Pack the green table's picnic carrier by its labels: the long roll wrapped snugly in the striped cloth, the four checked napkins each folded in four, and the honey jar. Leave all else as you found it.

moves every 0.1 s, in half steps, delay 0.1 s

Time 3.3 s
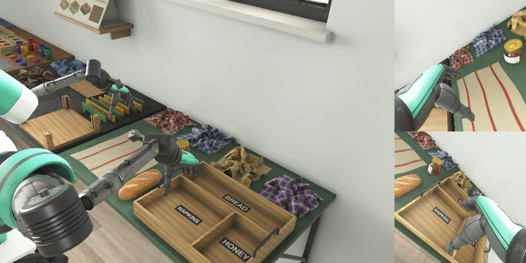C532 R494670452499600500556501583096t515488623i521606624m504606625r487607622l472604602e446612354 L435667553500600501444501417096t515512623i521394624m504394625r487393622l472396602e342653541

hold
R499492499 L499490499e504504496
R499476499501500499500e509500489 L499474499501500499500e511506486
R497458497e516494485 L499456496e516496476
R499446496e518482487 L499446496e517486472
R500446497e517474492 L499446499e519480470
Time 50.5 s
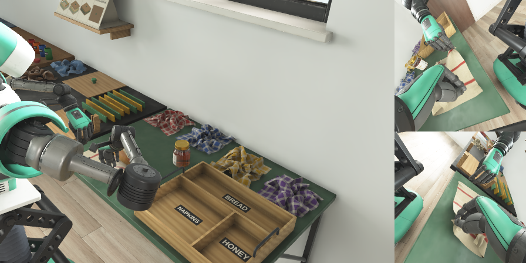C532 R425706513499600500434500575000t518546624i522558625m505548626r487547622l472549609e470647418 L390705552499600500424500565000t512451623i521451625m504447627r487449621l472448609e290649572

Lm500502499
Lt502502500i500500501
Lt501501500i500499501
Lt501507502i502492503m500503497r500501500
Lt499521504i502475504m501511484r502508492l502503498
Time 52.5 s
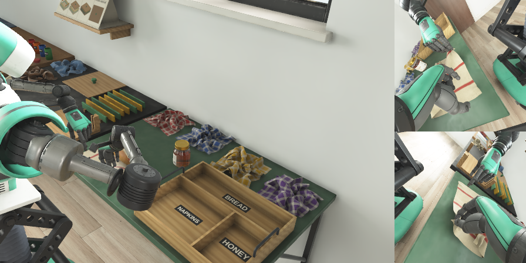C532 R425706513499600500434500575000t518546624i522558625m505548626r487547622l472549609e470647418 L390705550500600500425500566039t515487624i515411626m506456574r490460566l479461560e290650572

L500504493t500498500i500511500
L498504492498502499500t500499500
L498504492t500499500i500506500
L499506494501502498500i500505500
L499506494t501495499i501508499m500500499r500500499
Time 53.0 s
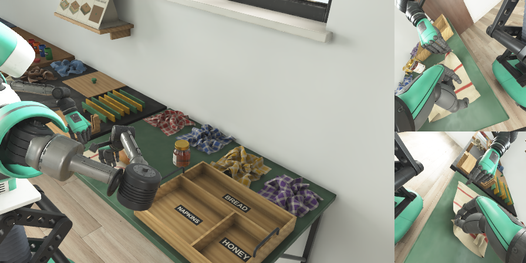C532 R425706513499600500434500575000t518546624i522558625m505548626r487547622l472549609e470647418 L390706547500600500426500567024t515480624i515425626m506456574r490460566l479461560e290651572

L499506494500500500500t500499500i500502500m501500500r500500499
L499508494t500495500i500507499
L499508497t500501500i500498500m500500501r500500501
L499508497t500501500i500498500
L499508497
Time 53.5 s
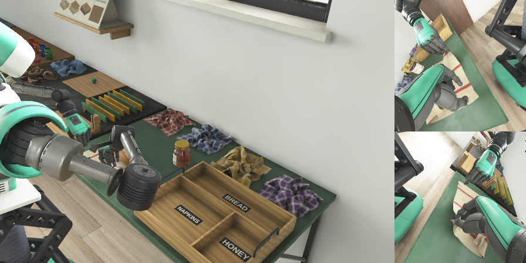C532 R425706513499600500434500575000t518546624i522558625m505548626r487547622l472549609e470647418 L390708546500600500426500567016t515475624i515432625m507456574r490460566l479461559e290651572

L499508497
L499506497
L499506497
L499508497
hold
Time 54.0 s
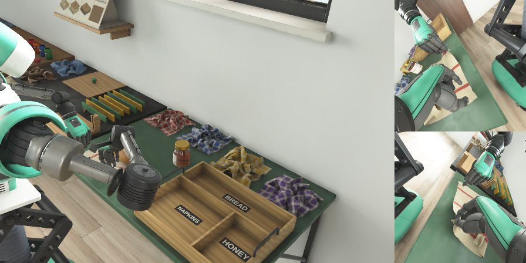C532 R425706513499600500434500575000t518546624i522558625m505548626r487547622l472549609e470647418 L389710546500600500426500567020t515477624i515429625m506456574r490460566l479461559e290652571

L498504499
hold
hold
L500500500
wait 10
L501504498
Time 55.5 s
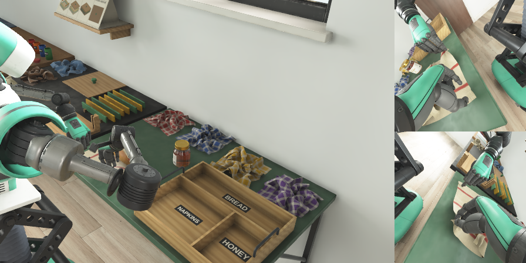C532 R425706513499600500434500575000t518546624i522558625m505548626r487547622l472549609e470647418 L389712545500600500426500567020t515477624i515429625m506456574r490460566l479461559e290652571

L502508497
L502514494
L502518494
L501516496
L502510497
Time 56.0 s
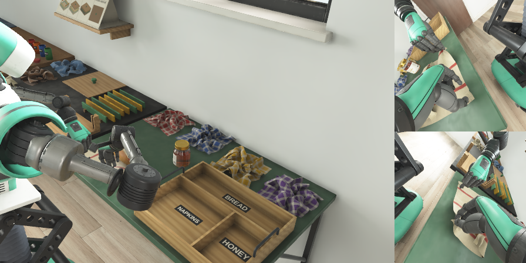C532 R425706513499600500434500575000t518546624i522558625m505548626r487547622l472549609e470647418 L390715544500600500426500568020t515477624i515429625m506456574r490460566l479461559e291654571

hold
hold
L500500500
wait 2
L500502500
L500504500
L500504500
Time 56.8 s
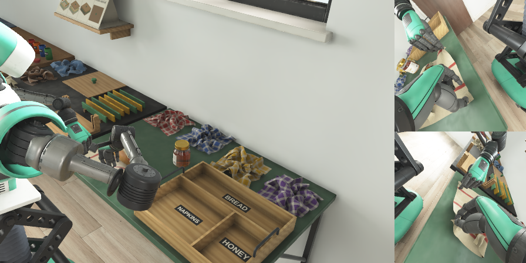C532 R425706513499600500434500575000t518546624i522558625m505548626r487547622l472549609e470647418 L390716544501600500426500568020t515477624i515429625m506456574r490460566l479461559e291655571

L500504500
L500504500
L498504499
L498504499
Li499500500
L500504500501500503500
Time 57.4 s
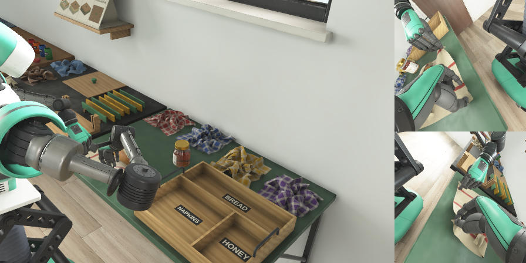C532 R425706513499600500434500575000t518546624i522558625m505548626r487547622l472549609e470647418 L390717544501600500426501567020t515478624i515429625m506456574r490460566l479461559e291655571

Lt500500501
L499504502
Lt500498500i500501500
Lt500495500i500504500
L500504500t500494500
Li500504500
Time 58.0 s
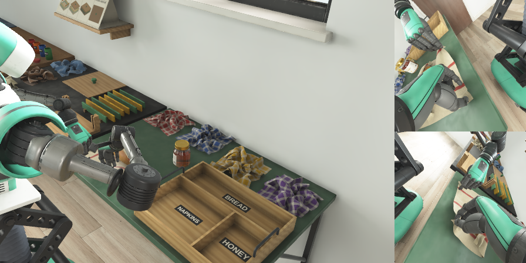C532 R425706513499600500434500575000t518546624i522558625m505548626r487547622l472549609e470647418 L390717544500600500426500567018t515476625i515430625m506456574r490460566l479461559e292655571

Lt500495500i500505500
Lt500494500
Li500505500
Lt500494500i500505500
Lt501494500i501506500
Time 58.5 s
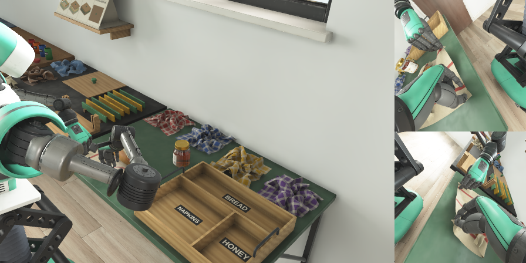C532 R425706513499600500434500575000t518546624i522558625m505548626r487547622l472549609e470647418 L390717544500600500426500567009t515469625i515435626m506456574r490460566l479461559e292655571

Lt501494500i501506500
Lt500494500i501507500
L497504501t500494500i501507500
Lt500494499i501508499
Lt500493499i501509499
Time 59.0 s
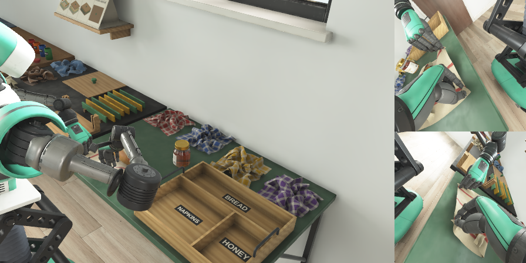C532 R425706513499600500434500575000t518546624i522558625m505549626r487547622l472549609e470647418 L391717544500600500426500567000t515461625i516441627m506456574r490460566l479461559e292655571

Lt500494500i501509499
hold
Li501503499
Lt500491497i502514496m500500499r500500499
Lt501485494i503521493m500500497r500500497l500500498
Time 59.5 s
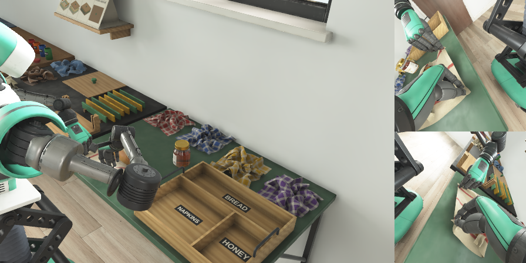C532 R425706513499600500434500575000t518546624i522558625m505549626r487547622l472549609e470647418 L390717544500600500426500567000t515457626i516443627m506456574r490460566l479461559e292655571

Lt502480492i505526490l501500497
Lm500500497r500500497
L499506502t502478492m500500497r500500497l501499497
Lm500500497r500500497
L500504500m500500497r500500497l500500498
Lm500500497r500500497l500500498
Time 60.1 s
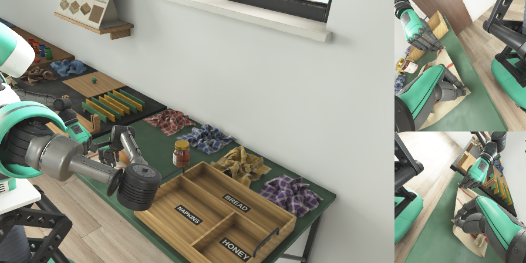C532 R425706513499600500434500575000t518546624i522558625m505548626r487547622l472549609e470647418 L390717544500600500426500568000t515458626i516445626m506456570r490460562l479460556e292656571

Lm500500497l500500498
L500504500m500500497r500499497l500499498
L501504498m500500497l500499498
hold
L501504498m500499498r500499499l500499499
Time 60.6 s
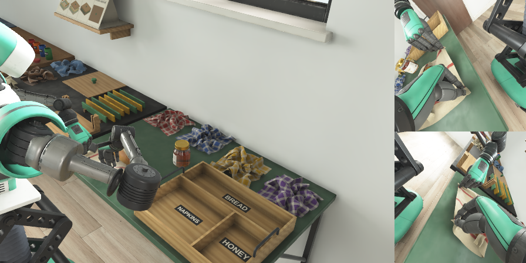C532 R425706513499600500434500575000t518546624i522558625m505548626r487547622l472549609e470647418 L391717544500600500426500567000t515458626i516445627m506456565r490459558l479460552e292656571

Ll500499499
L501504498r499499499
Lr499499499
L501504498
Lr500498499
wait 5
L500496500
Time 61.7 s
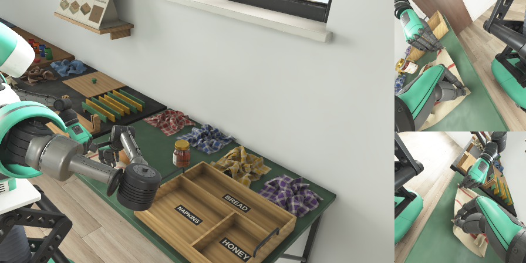C532 R425706513499600500434500575000t518546624i522558625m505548626r487547622l472549609e470647418 L391717543500600500426499567000t515458626i516445627m506455563r490457556l478458551e293656571

L501490503498502499500
L501480506
L502472508
R500498500 L503468509500498500500
L505470511500496500500
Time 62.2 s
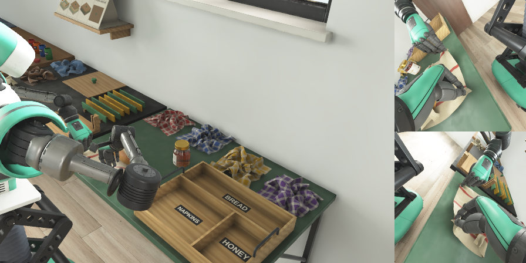C532 R425706513499600500434500575000t518546624i522558625m505548626r487547622l472549609e470647418 L391712544500600500427500568000t515458626i516445627m506455563r490457556l478458551e293655571

L505470513500496500500
L507472515
L506478512500498500500
L504484508
L502490504
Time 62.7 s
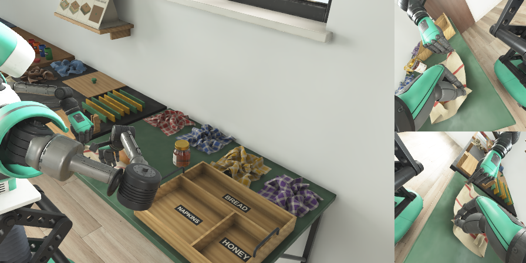C532 R425706513499600500434500575000t518546624i522558625m505548626r487547622l472549609e470647418 L393705548500600500425500566000t515458626i516445627m506455563r490457556l478458551e293653572

hold
hold
R503494502501502498500 L502492504500498500500
R508486503 L503486509500496500500
R513476506500504500500 L507478515500494500500
R518472510498506499500 L509472518500494500500
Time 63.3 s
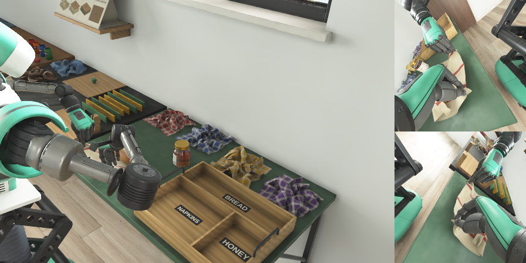C532 R426704513500600500434500575000t518546624i522558625m505548626r487547622l472549609e470646418 L393703549500600500424500565000t515458626i516445627m506455563r490457556l478458551e293652573

R521472515498506499500 L513470523500494500500
R523472516500506500500 L515472525500494500500
R525474517501508498500 L516476526500492500500
R525478517501508498500 L518478527500492500500
R525482520500508500500 L521482529500492500500
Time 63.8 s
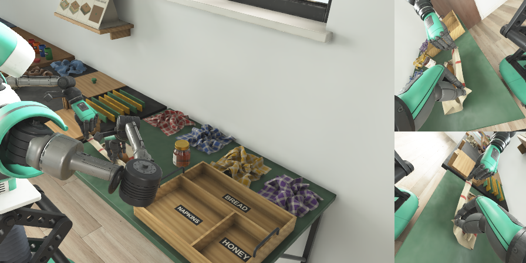C532 R431698517500600500438500579000t518546624i522558625m505548626r487547622l472549609e471644419 L396697554500600500421500561000t515458626i516445627m506455563r490457556l478458551e295651574

R527484524500508500500 L521484529500492500500
R529486525500508500500 L524486529502492501500
R527486524500508500500 L524488529502492501500
R527490524500508500500 L524490529500492500500
R528492526500508500500 L524492529500492500500
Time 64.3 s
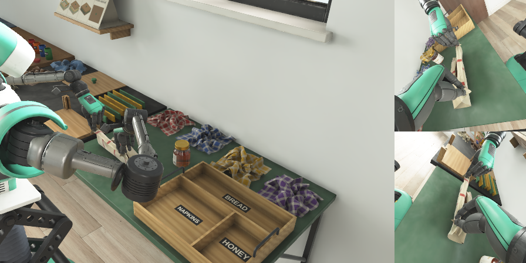C532 R438693523500600500444500583000t518546624i522558626m505549626r487547622l472549609e472643423 L402692562500600500416500555000t515458626i516445627m506455563r490457556l478458551e301653576

R531496526501508498500 L526498530500492500500
R531502526501508498500 L526504530500492500500
R529508525500508500500e502498518 L524508529503492499500
R527512524500508500500 L524510529503492499500
R527514524499506497500 L524514529500492500500
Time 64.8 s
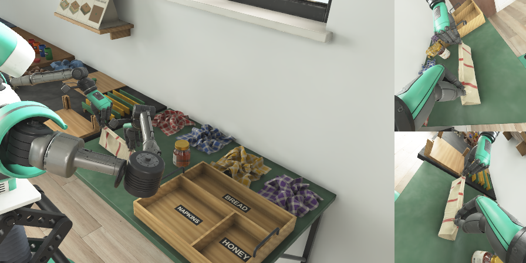C532 R446693531500600500451500587000t518546624i522558626m505549626r487547622l472549609e472644428 L410692570500600499412500548000t515458626i516445627m506455563r490457556l478458551e307655577

R527518524499506497500 L522518528500492500500
R526520523500508500500 L521520526502492501500
R525522520500510500500 L521522526503492499500
R524526519501508498500 L520526524501492498500
R522528518501506498500 L519528522500492500500e514504500
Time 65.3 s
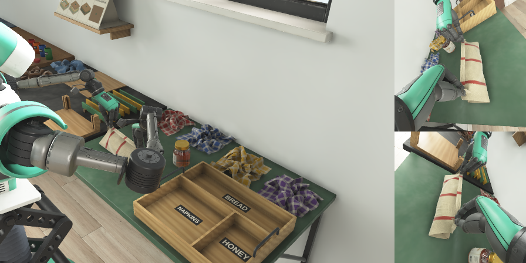C532 R452697537500600500456500590000t518547623i522559626m505549626r487547622l472549609e472646433 L416696576500600499410500543000t514458626i516445627m506455563r490457556l478458551e313657577

R520530516501506498500 L517530521502492501500
R518532512500506500500 L515532520503494499500
R515536510500506500500 L510536517501494498500
R513538509498508499500 L509536516500494500500
R510538507 L506538512502494501500
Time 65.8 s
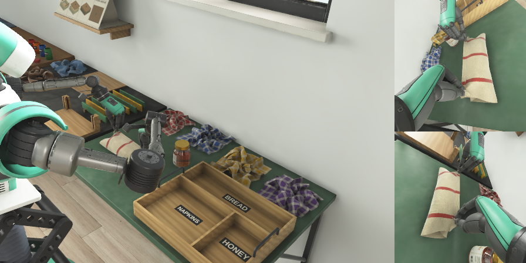C532 R457705542500600500462500592000t518547623i522559626m505549626r487547622l472549609e471649437 L421704581500600499407501537000t511457625i516445626m506455563r490457556l478458551e317660576

R508538506501504498500 L506538509
R506534502 L503532507502496501500
R504526498 L499524504
L498514503
R502506497
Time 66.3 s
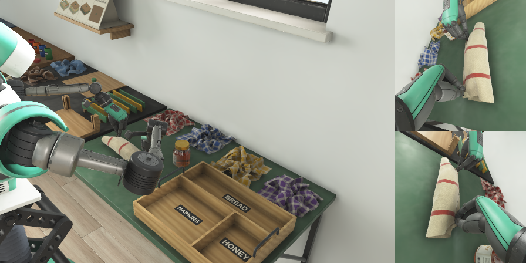C532 R459713543500600500465500594000t518547623i522559626m505549626r487547622l472549609e470652438 L423712583500600500406500533000t509457625i516448626m506455563r490457556l478458551e320663575

hold
hold
hold
R503506499 L499506502
R503510502498502499500 L501508503
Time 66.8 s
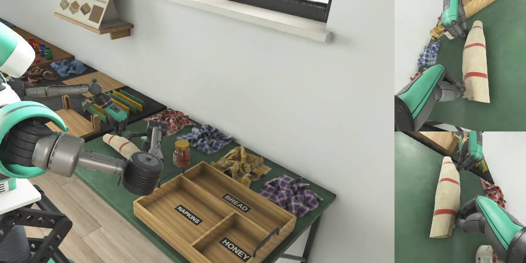C532 R459714544500600501465500594000t518547623i522559626m505549626r487547622l472549609e470653438 L423713583500600500406500533000t509457625i516448626m506455563r490457556l478458551e320663575

R502510504 L503510502
R502510504 L505510503501500498500
R504510505 L505510503
R502510504e500496510 L503508502
L502506501
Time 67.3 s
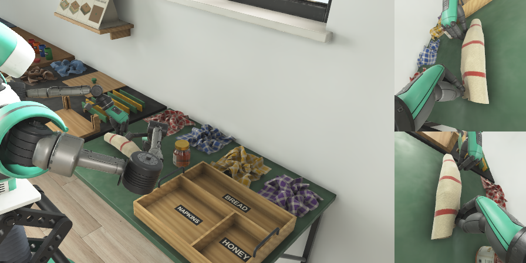C532 R459716545500600500466500594000t518547623i522559626m505548626r487547622l472549609e469653440 L425715584501600500406501533000t509457625i516448626m506455563r490457556l478458551e321664574

hold
hold
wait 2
R501502498t501523488 Lt508480493
R502502497t500514493i499490496m499497497r500505500l499505501 L496500502t507488496i502512495m500500502r500501502l500501501
R503502495t498494499i499500499m499509499r500510500l499511501 Lt507505500i500495500m500501503r500502506l501502505
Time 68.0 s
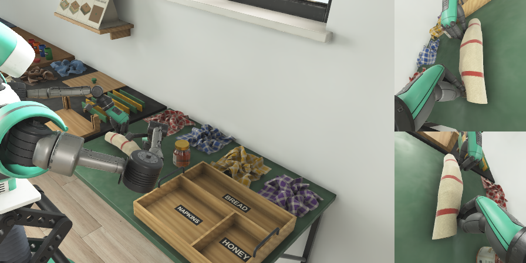C532 R459716545500600500466500594000t518547623i522559626m505548626r487547622l472549609e470653441 L425716584501600500406500533000t509457625i516448626m506455563r490457556l478458551e321664574

R503502492t497481501i499507500m499517500r499522502l500515501 L494500501t507513500i498484501m500501510r500501506l500501506
Rt497478502i499508500m500515500r500515500l501517500 L494500501t507517500i498483500r500502508l501502507
R501500496t498482502i500508500m500513500r500510499l501510499 L496500502t504515499
Rt500492501i500504500m500506500l501506499 L497498501500502500500t501507499i500496499
R501498498499500502500t500498500i500501500m500503500r500502500 Lt500502500m500500501l500500501
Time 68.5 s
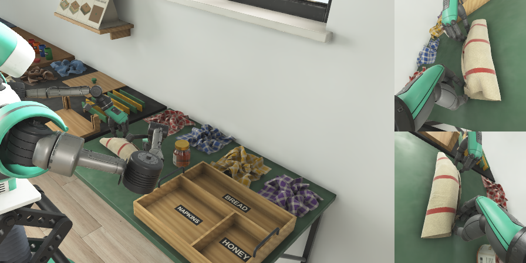C532 R460717544501600500466500594023t515528625i521567625m504565625r487566622l472568610e470653440 L424716584500600500406500533013t515472625i515433626m506456573r490460565l479461558e320664574

R500498500 L500498500r500500501
Ri500499500
hold
hold
hold
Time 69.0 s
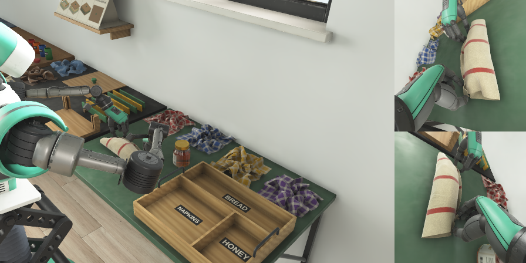C532 R460717544500600499466501594027t515526625i521567625m504568626r487568622l472570609e470653440 L424716584500600500406500534015t516474625i515432625m506456574r490460566l478461560e320664574

hold
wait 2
R508492503 L502496504500498500500
R514484505501502498500 L504490508500496500500
R517470507501506498500 L507476515500494500500
R514462507500508500500 L508462517500492500500
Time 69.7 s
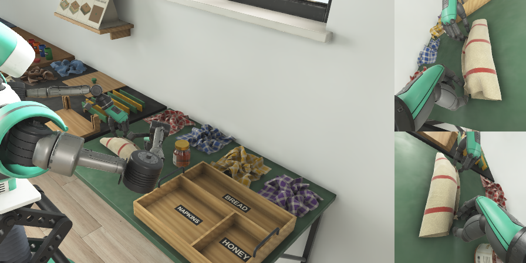C532 R462715545500600500466501594027t515526625i521567625m504568626r487568622l472570609e470652440 L424715585500600500405500533015t516474625i515432625m506456574r490460566l478461560e321663574

R508460506500512500500 L508456517500490500500
R501464503502516501500 L504458515500488500500
R495468504502522501500 L501460516500484500500
R489470505500526500500 L499458516500482500500
R484470506500528500500 L497454515500482500500
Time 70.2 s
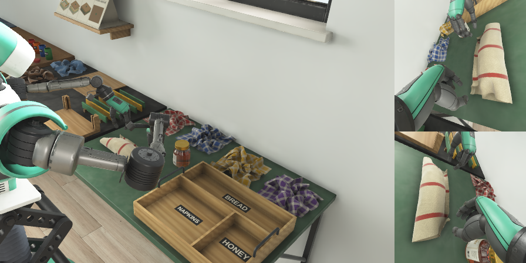C532 R463706546500600500479500598027t515526625i521567625m504568625r487568622l472570609e471649439 L426705590500600500403500523015t516474625i515432625m506456574r490460566l478461560e321660576

R481468506500528500500 L497450515502484501500
R478470507500526500500 L496450517500484500500
R477470509500524500500 L496448517500486500500
R475470507500522500500 L494450515499486502500e496476509
R475470507500520500500 L495450514500486500500
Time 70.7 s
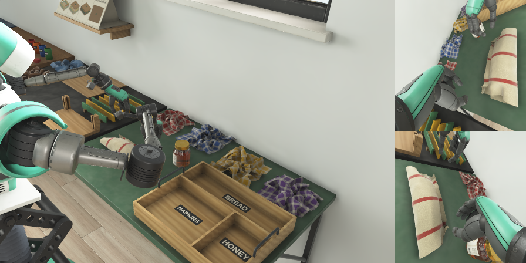C532 R458698548500600500503500600027t515526625i521567625m504568625r487568622l472570609e472646440 L425692594500600500400500508015t516474625i515432625m506456574r490460566l478461560e320656578

R479476505500516500500 L495460511500490500500
R485484504500512500500 L494472508500494500500
R493492503 L498484503500496500500
R499498502500502500500
hold
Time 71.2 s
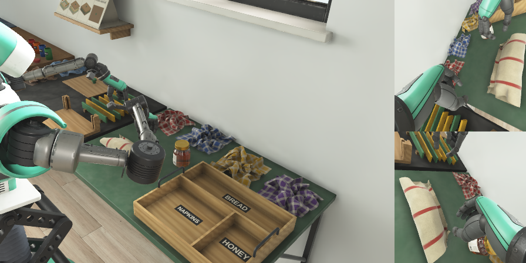C532 R454693549500600500516500599027t515526625i521567625m504568625r487568622l472570609e472645442 L423683597500600500400500499015t516474625i515432625m506456574r490460566l478461560e319652579

hold
R493500500500504500500t500498500i500503500m500502500r500502500l500503500e501494506
R485500504500508500500t500492500i500508500m500508500r500508500l500508500 L500500500
R477500509500514500500t500487500i500514500m500513500r501511500l501511500
R473502511498518499500t500483500i500517500m500515500r501512500l500517500
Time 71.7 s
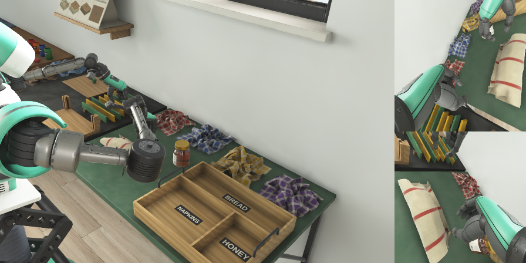C532 R452693550500600500521500598036t515522625i521572625m504572626r487573622l472575609e472645443 L424683597500600500400500499015t516474625i515432625m506456574r490460566l478461560e319652579

R470502511500520500500t500482500i500518500m500517500r500515500l500515499
R470502511500522500500t500481500i500517500m500518500r500517500l500514497
R472504510500522500500t501484500i500516500m500519500r500520500l500514494
R473504511500522500500t500487499i500509500r500513499
R473506511500522500500i500505500r500509499
